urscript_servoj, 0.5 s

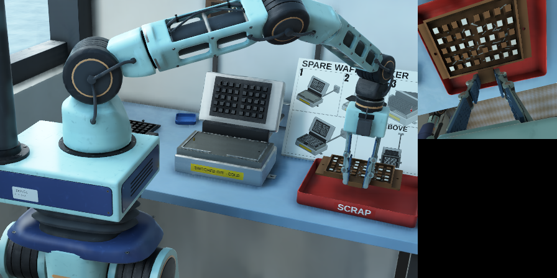R joints 71 68 36 62 -38 62 -29, 411 -511 84, -1 2 -100, -11 -99 -2, 35. Torso joints 430. Base. Camera -936 -456 713, 90 22 -39, 25 -97 4
servoj([1.2328, 1.1872, 0.6213, 1.0856, -0.6587, 1.0737, -0.4975])
rq_move(190)
set_torso([0.430])
set_base([0.000, 0.000, 0.0000])

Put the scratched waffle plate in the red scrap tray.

servoj([1.2181, 1.2809, 0.5914, 1.0439, -0.6814, 0.9910, -0.5059])
rq_move(255)
